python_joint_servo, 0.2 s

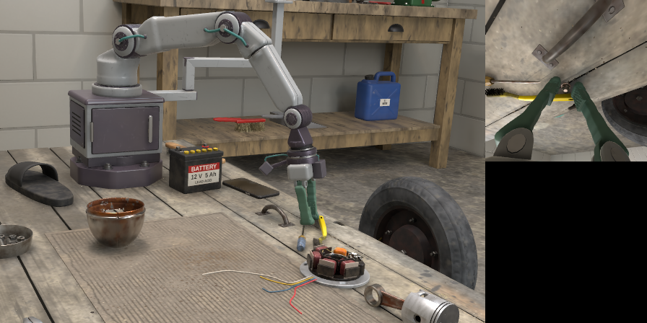R joints -29 75 66 4 28 -14, 485 273 16, 15 12 -98, -63 78 0, 21. Camera 1611 -530 475, -85 47 -24, 48 88 5
arm.servo_j([-0.499, 1.310, 1.158, 0.078, 0.486, -0.244])
arm.gripper.move(0.021)

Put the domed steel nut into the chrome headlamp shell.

arm.servo_j([-0.500, 1.334, 1.100, 0.072, 0.519, -0.236])
